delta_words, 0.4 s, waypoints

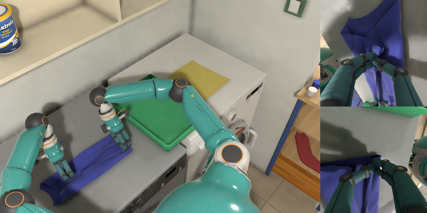R -153 977 716, 32 90 -29, 67 -43 -61, 0, tips 0 -5 143, 12 7 145, -12 6 145. L -342 972 588, 31 91 -28, -39 40 83, 0, tips 0 6 143, 12 -7 146, -12 -6 145. Base. Camera 1003, -1 72 69, 100 1 0

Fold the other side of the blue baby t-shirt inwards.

R left 3 up 1 away 3 tipaway 3 tipleft 3 open 10t500490502i500507501m500508501 L left 1 up 1 away 3 tipaway 3 tipleft 3 open 10t500509502i500494501m500493501 B500500500
